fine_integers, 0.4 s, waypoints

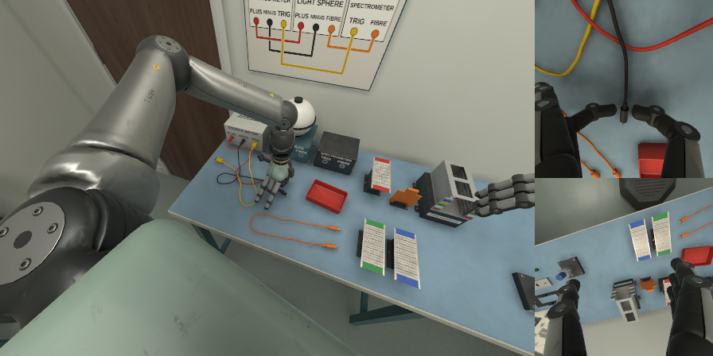R 496 -260 1170, 0 0 -100, 0 100 0, 126, tips 0 -75 145, 23 74 147, 0 74 147, -23 74 147. L 508 243 864, -8 -6 -99, 99 -14 -7, 18, tips 0 19 128, 23 -99 132, 0 -17 129, -23 -99 132. Base. Head 33 51. Camera 119 41 1477, 52 34 -78, 55 -84 0
49553,-26044,116995,-7,-31402,1,12610,0,-7531,14509,2303,7363,14674,0,7363,14674,-2303,7363,14674,50831,24293,86414,-23590,-20530,1579,1840,0,1930,12840,2303,-9903,13232,0,-1681,12950,-2303,-9905,13230,0,0,0,5772,8926

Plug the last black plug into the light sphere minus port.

49532,-25981,117017,-9,-31415,3,12610,0,-7528,14510,2303,7360,14675,0,7360,14675,-2303,7360,14675,50880,24277,84943,-23545,-20589,1498,1940,0,1999,12869,2303,-10261,12906,0,-1720,13018,-2303,-10263,12904,-1,2,-2,5741,8929
